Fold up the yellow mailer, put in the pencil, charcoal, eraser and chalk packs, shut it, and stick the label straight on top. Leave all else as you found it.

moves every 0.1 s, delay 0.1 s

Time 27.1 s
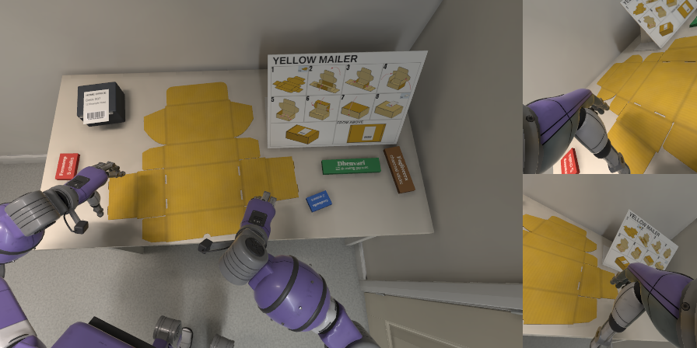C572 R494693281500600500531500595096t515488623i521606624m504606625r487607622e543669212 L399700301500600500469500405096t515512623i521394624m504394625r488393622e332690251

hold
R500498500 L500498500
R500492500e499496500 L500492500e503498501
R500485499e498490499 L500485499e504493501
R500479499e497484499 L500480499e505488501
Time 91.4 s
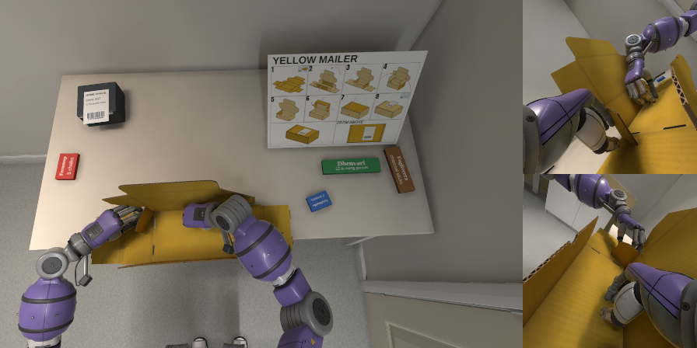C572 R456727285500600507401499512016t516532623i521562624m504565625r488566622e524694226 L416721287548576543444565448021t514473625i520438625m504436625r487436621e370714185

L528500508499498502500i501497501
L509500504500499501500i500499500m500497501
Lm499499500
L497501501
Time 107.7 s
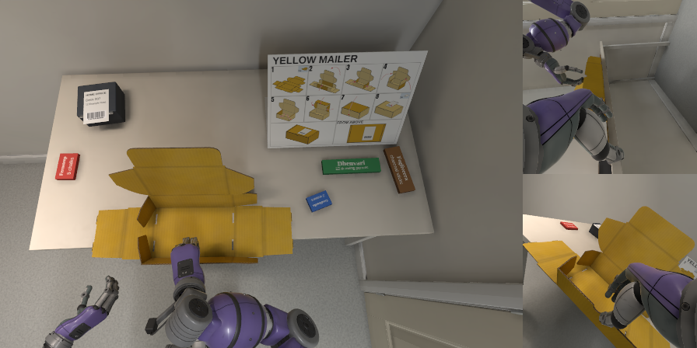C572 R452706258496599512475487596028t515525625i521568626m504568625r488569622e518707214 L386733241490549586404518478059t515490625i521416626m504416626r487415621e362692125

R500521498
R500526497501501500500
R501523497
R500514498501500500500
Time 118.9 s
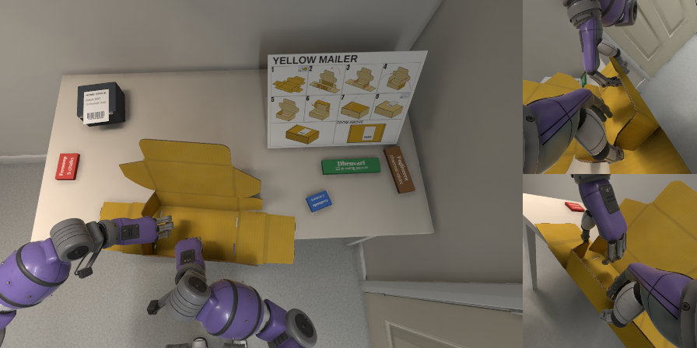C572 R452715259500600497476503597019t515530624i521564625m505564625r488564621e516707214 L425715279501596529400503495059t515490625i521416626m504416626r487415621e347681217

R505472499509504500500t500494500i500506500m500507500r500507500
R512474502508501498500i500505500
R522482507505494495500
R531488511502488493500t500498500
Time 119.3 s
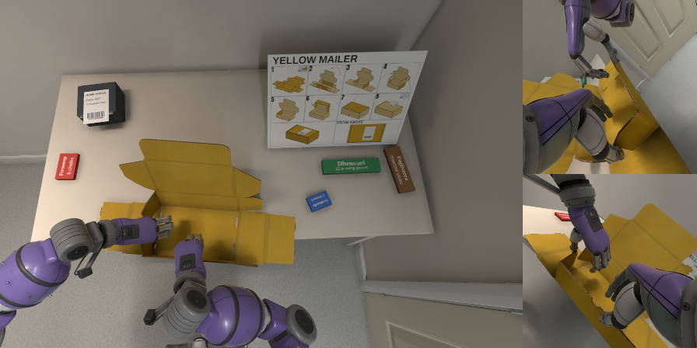C572 R457704261503600508476493597031t515524624i521570625m504570625r488571621e519704218 L425715279501596529400503495059t515490625i521416626m504416626r487415621e347681217

R536492513501486491500
R537492514501485491500
R535493514501484491500
R532495513501485491500
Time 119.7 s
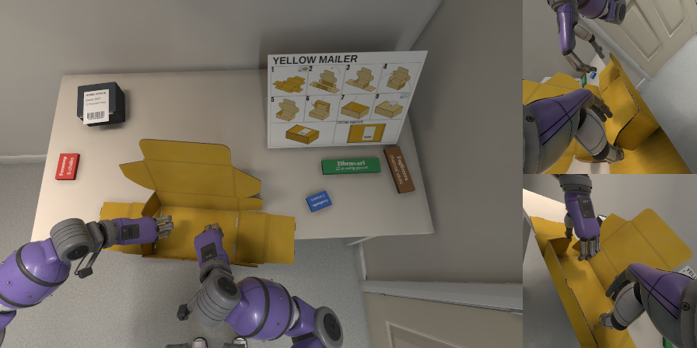C572 R473701266514598511454496589032t515523624i521570625m504571625r488571621e534697217 L425715279501596529400503495059t515490625i521416626m504416626r487415621e347681217

R527496511501490495500
R522498510500496501500e522489491
R517500509498503507500
R516500509497508511500
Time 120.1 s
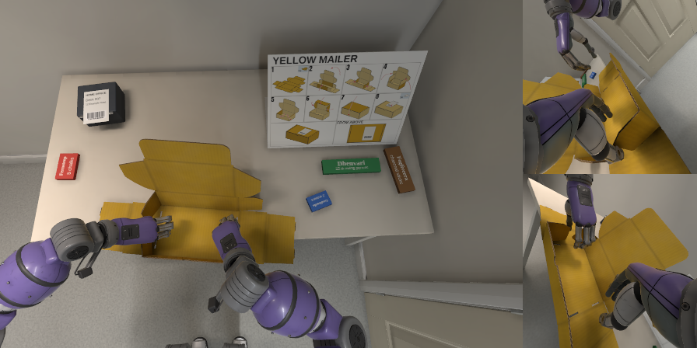C572 R483700271513598512448497585032t515523624i521570625m504571625r488571621e544693213 L425715279501596529400503495059t515490625i521416626m504416626r487415621e347681217

R515501508497510514500
R514502508497511514500
R513502508497511514500
R511502507497511514500
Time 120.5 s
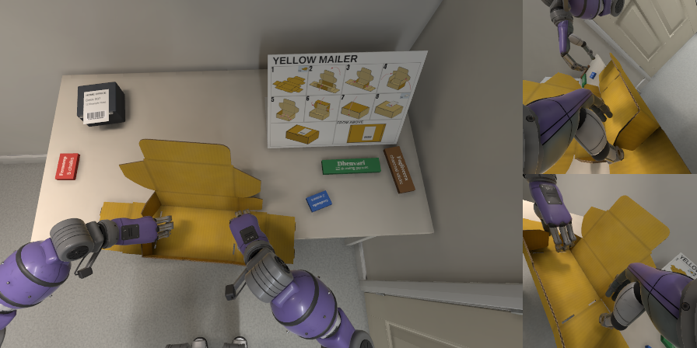C572 R488700274494600507463492592032t515523624i521570625m504571625r488571621e547695206 L425715279501596529400503495059t515490625i521416626m504416626r487415621e347681217

R511503507497511514500
R511503507497511514500
R511503507497511514500
R510503507496511515500
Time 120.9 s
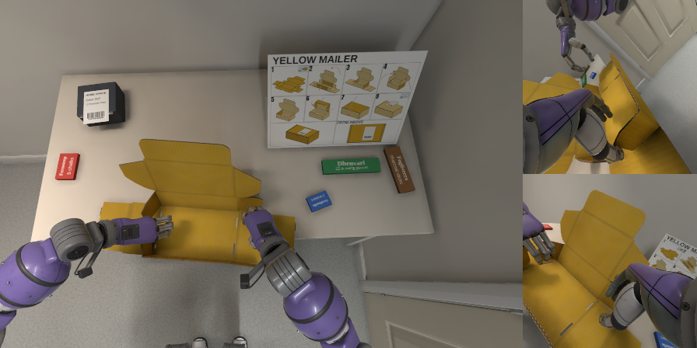C572 R492701277474597505480490598032t515523624i521570625m504571625r488571621e547698200 L425715279501596529400503495059t515490625i521416626m504416626r487415621e347681217

R510503507497511515500
R510503506497510514500
R510504506497511514500
R509504506497511513500
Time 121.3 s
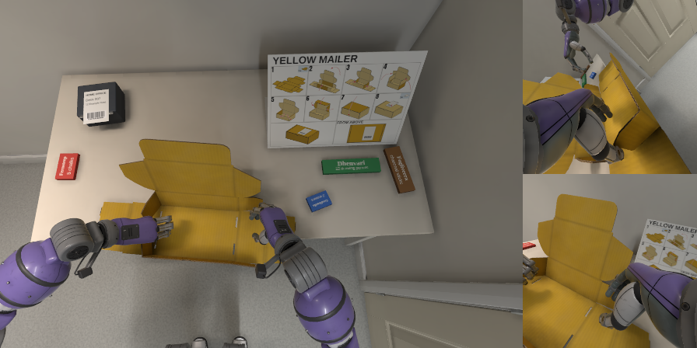C572 R495702280455589506498493600032t515523624i521570625m504571625r488571621e546701195 L425715279501596529400503495059t515490625i521416626m504416626r487415621e347681217

R509504506496511514500
R509504506496510514500
R509504506497510514500
R510504506497511514500
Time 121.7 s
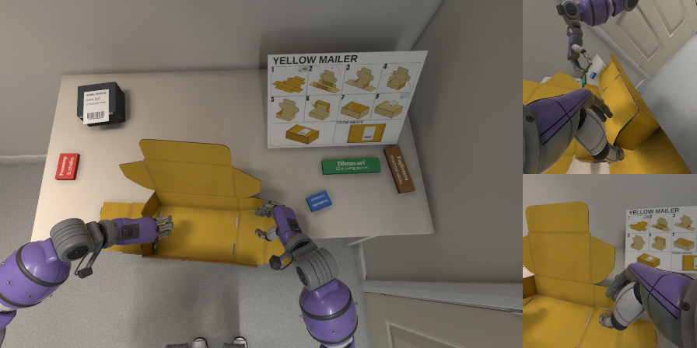C572 R499704282438578510514499599032t515523624i521570625m504571625r488571621e543705191 L425715279501596529400503495059t515490625i521416626m504416626r487415621e347681217

R510504506497511514500
R509504506497511514500
R509504506497511514500
R509505506497511514500
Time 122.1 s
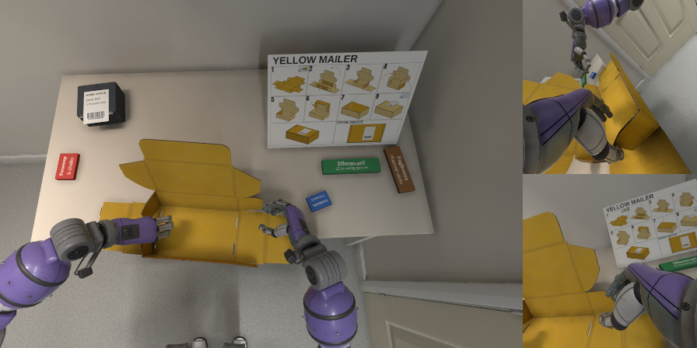C572 R502705285425564518529508595032t515523624i521570625m504571625r488571621e538709187 L425715279501596529400503495059t515490625i521416626m504416626r487415621e347681217

R508505506497511514500
R507506507496510514500
R506508509496510513500
R505511511497510512500
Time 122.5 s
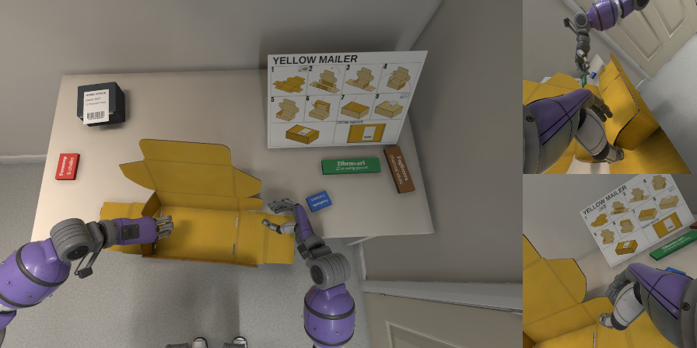C572 R505707289417549527541521589032t515523624i521570625m504571625r488571621e533712186 L425715279501596529400503495059t515490625i521416626m504416626r487415621e347681217

R501517517498507509500
R497524525
R496520522500501500500
R498509510
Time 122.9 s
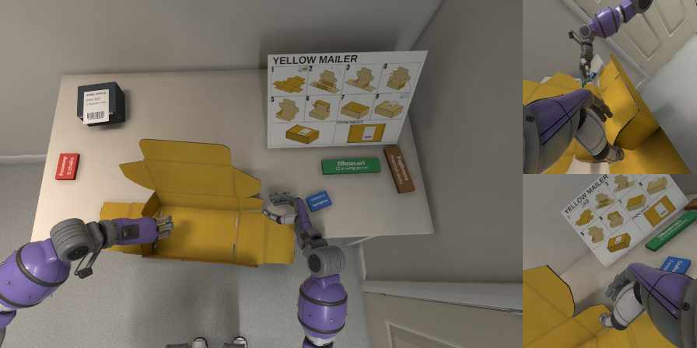C572 R505715297415542531544526586032t515523624i521570625m504571625r488571621e528714190 L425715279501596529400503495059t515490625i521416626m504416626r487415621e347681217

hold
hold
hold
L500500500
R496501500t500504500i500496500m500497500r500497500
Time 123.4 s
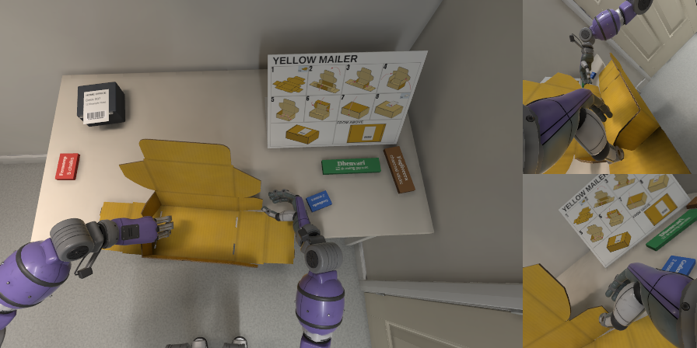C572 R505715298415543532545525586032t515523624i521570625m504571625r488571621e528714190 L425715279501596529400503495059t515490625i521416626m504416626r487415621e347681217

R484507502t500505500i500495500m500496500r500496500
R474511503m500496500r500496500e480507501
R472511502t500505499i500497499m500499500r500497500
R479507499t500499500i500499500r500500501
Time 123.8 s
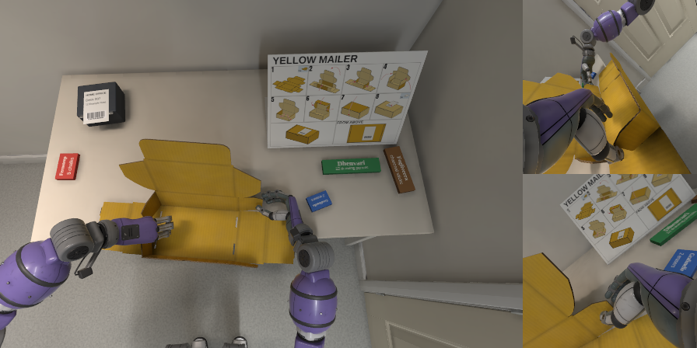C572 R497718299415542532545525586023t515528624i521566625m505567625r488567621e522716191 L425715279501596529400503495059t515491625i521416626m504416626r487415621e347681217

R489504498t500503499i500498499m499500500r500499500
R497501500t501509498i500494499m500497500
Rt501516496i500491498m500495499
Rt500499501i500500501m500498500r500497500
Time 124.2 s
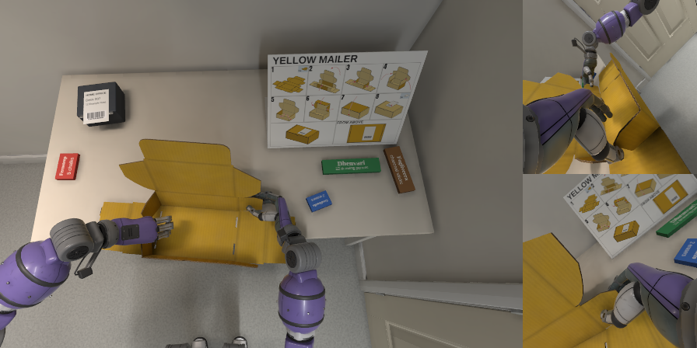C572 R493720299415543532545525586014t516534623i521561624m504565625r488566621e520717190 L425715279501596529400503495059t515491625i521416626m504416626r487415621e347681217

Rt499497502i500500501m500496500r500496500
Rt499496503i500499502m500497501r500496500
Rt500501501m500496501r500495500
Rt500504500i500495500m500496500r500495500
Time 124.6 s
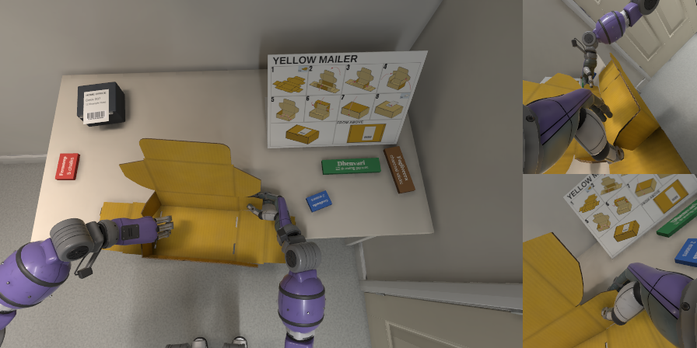C572 R493720299415543532545525586011t515534625i521559626m504561625r488562621e520717190 L425715279501596529400503495059t515491625i521416626m504416626r487415621e347681217

Rt500506500i500493500m500495500r500495500
Rt500501500i500493500m500494500r499500500
Ri500498499m500495500r500501500
Ri500499499m500495500
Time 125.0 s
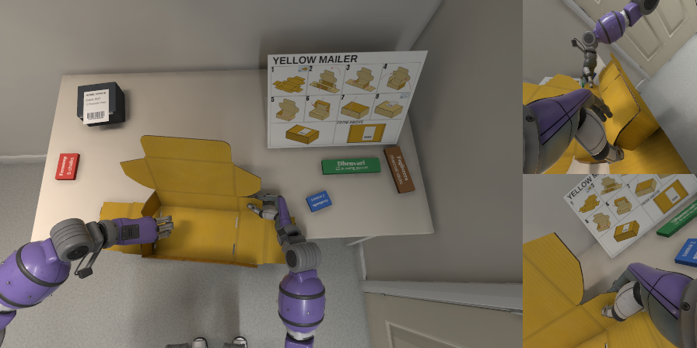C572 R493720299415542532545525586005t515535625i521554627m504555626r487559622e520717190 L425715279501596529400503495059t515491625i521416626m504416626r487415621e347681217

R500501500t501517495i499492497m500498498r500498499
Rt503530488i499487494m500496496r500497499
Rt505540480i498482491m500494495r500496498
Rr501497499
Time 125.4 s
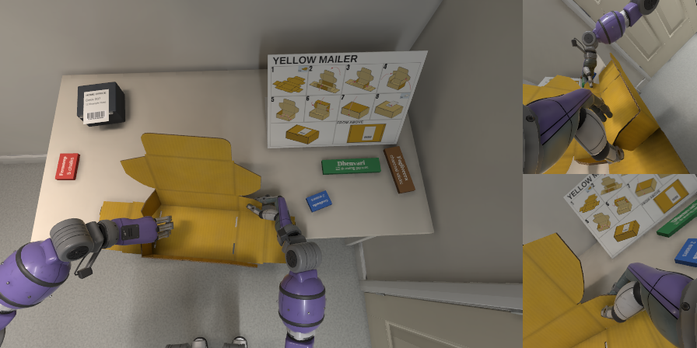C572 R493719298415542531544525586000t516536625i521549625m504550623r487557621e520717190 L425715279501596529400503495059t515491625i521416626m504416626r487415621e347681217

Rt503536482m501495498
Rt503533484i497481491m501493497
Rm501492496r500499500
L500499500
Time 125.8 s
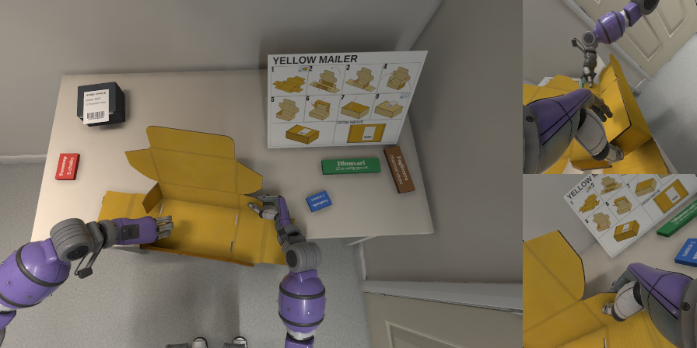C572 R493720298415542531545525586000t516540624i521552626m504553624r488555620e520717190 L425715279501596529400503495059t515491625i521416626m504416626r487415621e347681217

Ri498479490 L500497500
L500495500
L500493500
R500501499502500500500 L500494500
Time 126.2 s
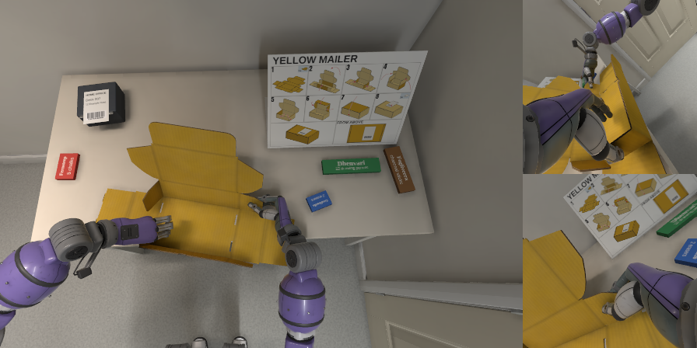C572 R493720298415542532545525586000t516540624i521552626m504552624r488554620e520717190 L425713279501596529400503495060t515491625i521416626m504416626r487415621e347680217

R500501498507500500500
R500500497511500499500 L500499500
R499500496513501499500
R499501496513501499500t502532484m500492496r500499500
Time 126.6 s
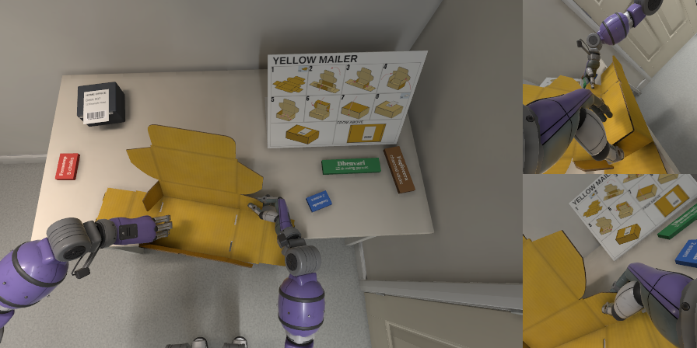C572 R493719298415539536545515588000t516540624i521552626m504552623r488554620e519718185 L425712279501596529400503495059t515491625i521416626m504416626r487415621e347680217

R499501497514500499500
R499501497514500499500
R499501497514500499500
R500502496514500499500
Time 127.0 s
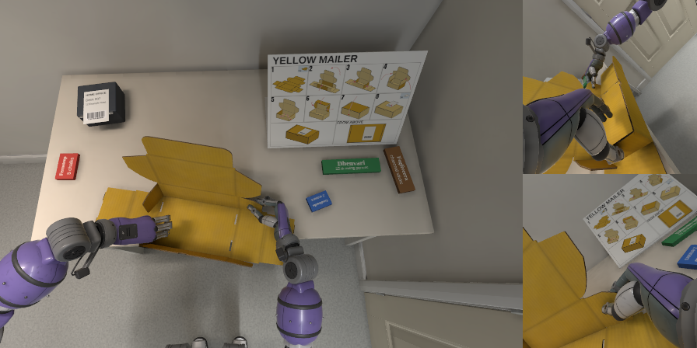C572 R493719296416533543545497589000t516539624i521552626m503551623r488553620e519719180 L425712279501596529400503495060t515491625i521416626m504416626r487415621e347680217

R500503496515500499500
R500503497514500499500
R500504497514501499500t501532484r500499500
R500503498512501499500
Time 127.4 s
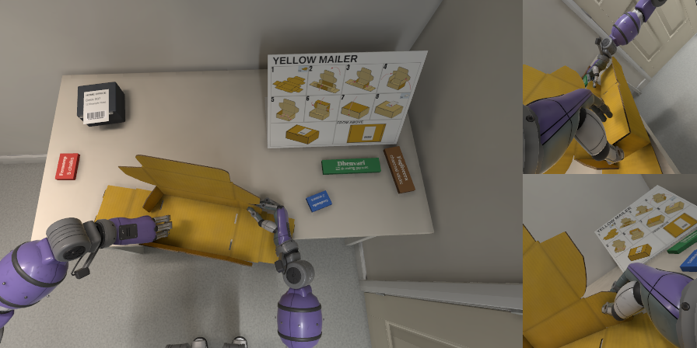C572 R493719295416525548544478587000t516540624i521552626m503551623r488553620e519719177 L425712279501596529400503495059t515491625i521416626m504416626r487415621e347680217

R500502499508501500500
hold
hold
Rt499531484i498477489r500499500 L502499508498504498500
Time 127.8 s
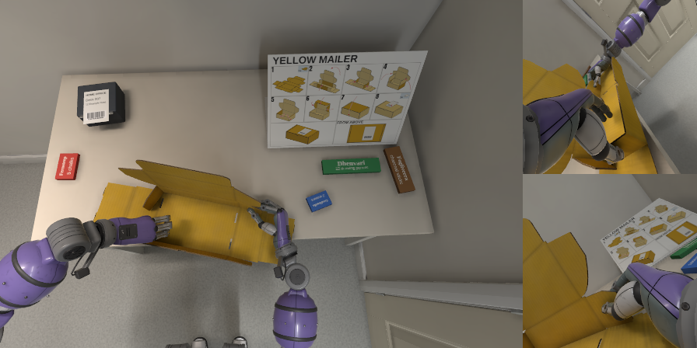C572 R493720295417520551545470584000t517540624i521553626m504550623r488553620e515720176 L425712279501596529400503495059t515491625i521416626m504416626r487415621e347680217

L504499516497509496500
L505499520496512495500
L504498519496512495500
L504498518496512495500
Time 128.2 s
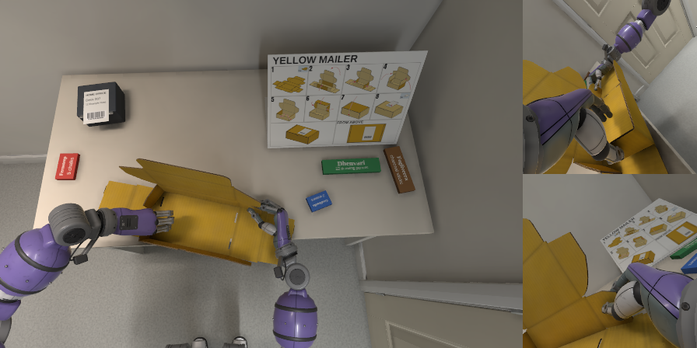C572 R493720295417520551545470584000t517540624i521553626m504550622r488552620e515720176 L427712285510597524401508508060t515491625i521416626m504416626r487415621e353680224

L504500518497511497500
L505507513503506503500
L504514508510501509500t500499500r500502500
L502515506513499508500t501494500i499503500m500502500
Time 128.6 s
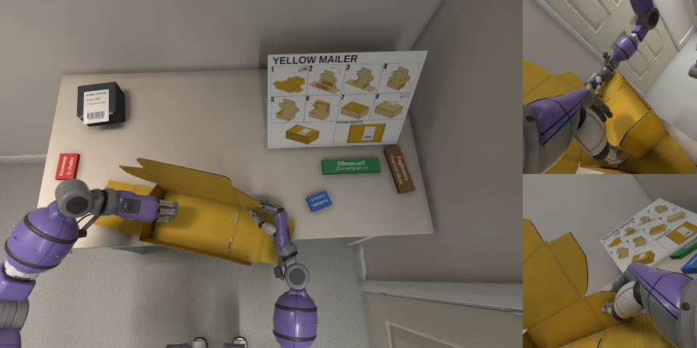C572 R493720295417520551545470584000t517540624i521553626m504550622r488552620e515720176 L429713291513596523402508520060t515491625i521416626m504416626r487415621e359680229

Rt498531484r500499500 L500514507512499504500t500497500i500502500m500503500r500502500
L499512507511500500500t500496500i500502500m500502500r500504500
L498510507511500499500t501487498i500508499m500505499r500507500
L498507507510500498500t500496500i500505500m500505500r500504500
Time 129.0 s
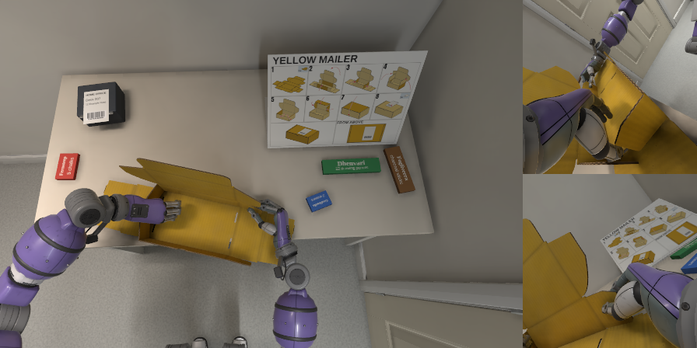C572 R493720295417520551545470584000t516540624i521553626m504550623r488551620e515720176 L429719294508591540402500520053t515486625i521419626m504418626r487419621e357683225

L498506508510500498500t500497500i500505500m500505500r500505500
L498506508511500498500t499500500i500503500m500505500r500504500
L498505507510500498500t500494499i500504499m500502499r500506500
R500502500t497531484r500499500 L497504505506500499500t501483497i500510499m500504499r500505500
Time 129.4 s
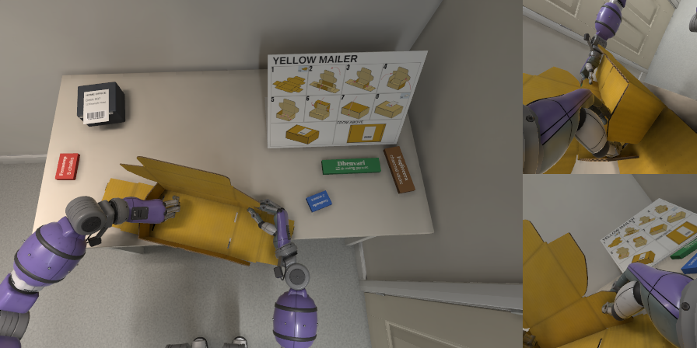C572 R493719295417520551545470584000t516540624i521553626m504550622r488551620e515720176 L428721298511584553402500520039t515480624i521426625m504425625r487425622e356685222

L497503503t501481496i500511498m500505499r500505500
L497503501t502476493i499514497m500508499r500504500
L497502500t502481493i499512496m500509498r500505500
L497501501t502486494i500510497m500508498r500505500
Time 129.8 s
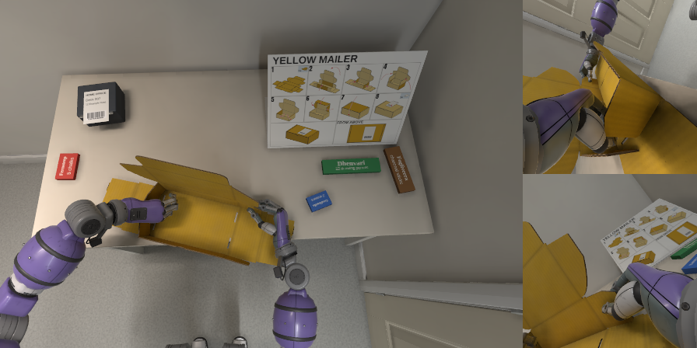C572 R493719295417520551545470584000t516540624i521553626m504550622r488550620e515720176 L426722299511582556402500520006t516456619i520440623m504432624r487431622e355686221

L497501501t501493498i500507499m500506499r500505500
Rt496530485m501493496r500499500 L497501501t500502502i500503501m500502501r500505500
L496501501t499508505i500499502m500499502r500504500
L496501501t499513506i500497502m500498502r500505500
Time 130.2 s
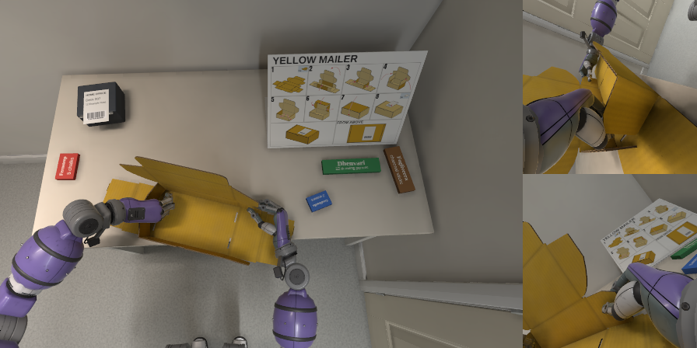C572 R493719295417520551545470584000t516540624i521553626m504550622r488549620e515720176 L425722299511582556402500520000t516453619i521442623m504438623r487437622e355686221

L497501501t499507503i500499501m500500501r500504500
L500500501t501492497i500507498m500505499r500504500
L501500502t503478490i499514495m500509497
Lt503475488i499515494m500509497
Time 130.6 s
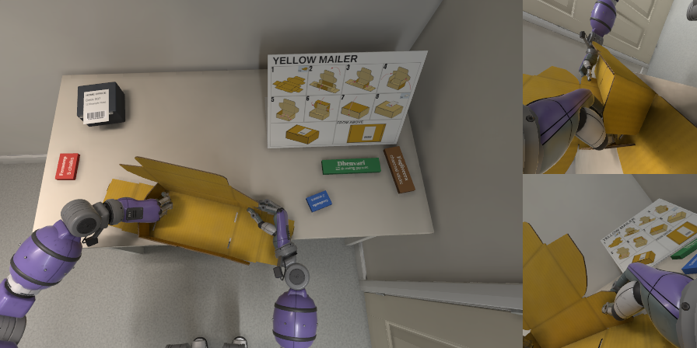C572 R493719295417520551545470584000t516540624i521553626m504550622r488549620e515720176 L424722300511582556402500520000t516457621i521445624m504440624r487442622e354686221

Lt502483492i500511495m500505498r500501500
Lt502494497i500507497m500500501r500502500
Lt501502501i500503500m500498502r500502500
Lt500510503i500498501m500496502r500502500
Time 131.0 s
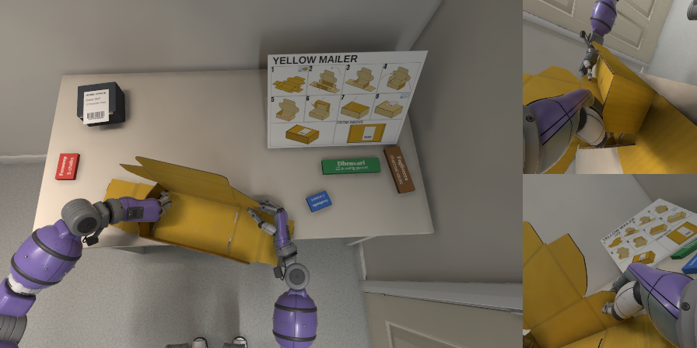C572 R493719295417520551545470584000t516540624i521553626m504550622r488549620e515720176 L424722300511582556402500520000t515453620i521444624m504444623r487445622e355686221

Rt495530485r500499500 Lt500509503
Lr500501500
Lt501491497i500506498m500503499
Lt503478490i499513495m500507497
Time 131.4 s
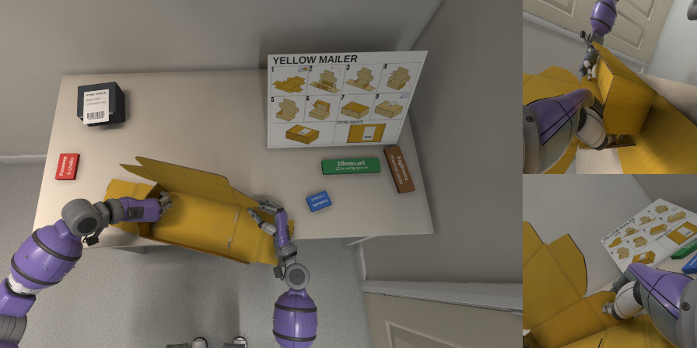C572 R493719295417520551545470584000t516540624i521553626m504550622r488548620e515720176 L424722300511582556402500520001t515459622i521444624m504441624r487446622e355686221

Lt504474487i499516493m500508496
Lt503483491i499511495m500504498
Lt502494497i499507497m500501500
Lt501503501i499502500m500498502
Lt500510503i500497501m500496502r500501500
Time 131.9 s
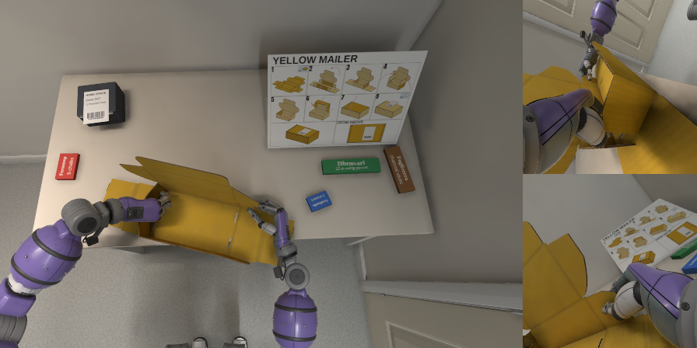C572 R493719295417520551545470584000t516540624i521553626m504550622r488548620e515720176 L424722300511582556402500520000t514452619i521445624m504445623r487446622e355686221

Rt494530485i498477489r500499500 Lt500509503
Li500498501
Lt502491497i500506498m500503499
Lt503478490i499514494m500507497
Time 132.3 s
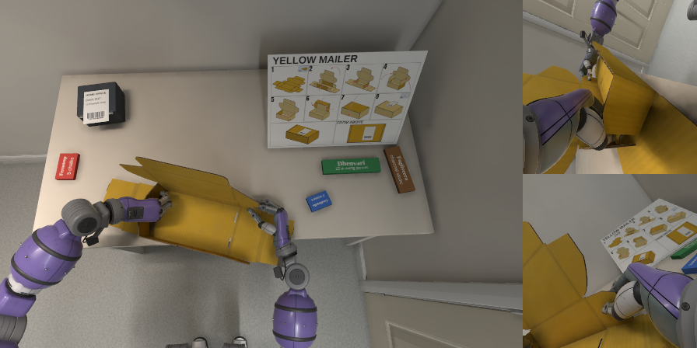C572 R493719295417520551545470584000t516539624i521553626m504550622r488548620e515720176 L425722300511582556402500520003t514460622i521443625m504442625r487447622e355686221

Lt504474487i499516493m501508497
Lt503482491i499512495m501504498
Rr500498499 Lt502493497i499506498m500501500
Lt501502501i498502500m500499501
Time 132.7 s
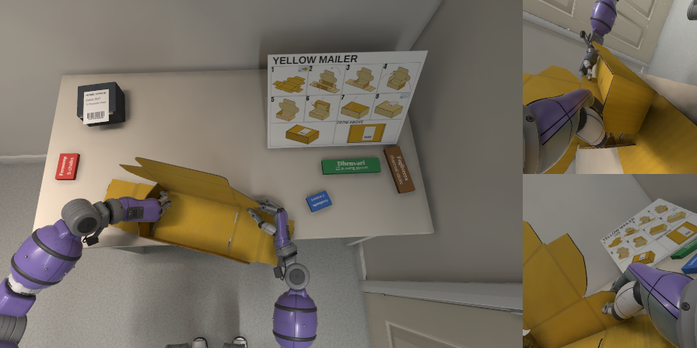C572 R493719295417520551545470584000t516539624i522552626m504550622r488548620e515720176 L424722300511582556402500520000t514451619i523446624m505446623r487447622e355686221

Lt500509503i499498501m500497501r500501500
R500500500 Lt500509503i500498501
hold
Li500499500
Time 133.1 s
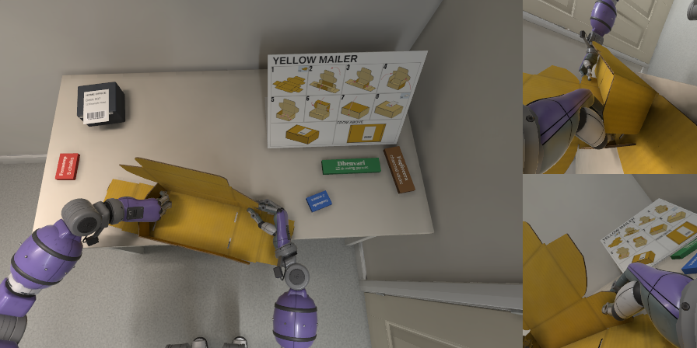C572 R493719295417520551545470584000t516539624i521552626m504550622r488547620e516720176 L425722300511582556402500520001t514459622i522444625m504443624r487448622e355686221

Lt501500501i499500500
R500500500500500500500
Li499501499
Rt493530484m501494497r501498499
Lt500499500i500501499
Rt498523490i498483492m501495497 L500498500t501494498i500503499m500501500
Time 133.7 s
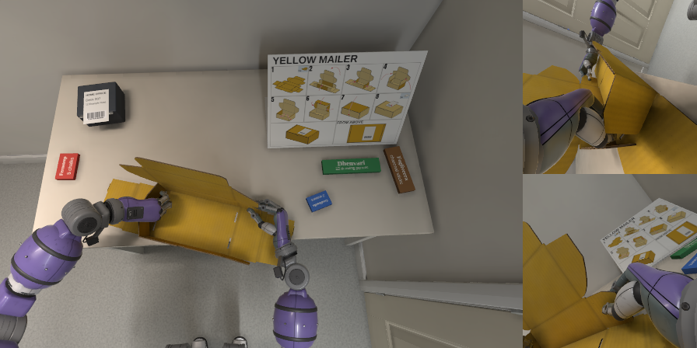C572 R493719295417520551545471584000t515539624i521552626m504550622r488547620e516720176 L425722300511582556402500520001t515460623i521445624m505443624r487448622e355686221

Rt498508497i499494498m500498499r500499500 L500484499t502482493i499510497m500505499
Rt500499500i500501500m499500500r499501500 L500469498t500500502i500501501m499503501r500501500
Ri501501500m499501500r499502500 L499461497i500501501m499503501
Rt499498500i500502500m500502500r500503500 L497462496499500499500t500511502i501495501m500495501r500492500
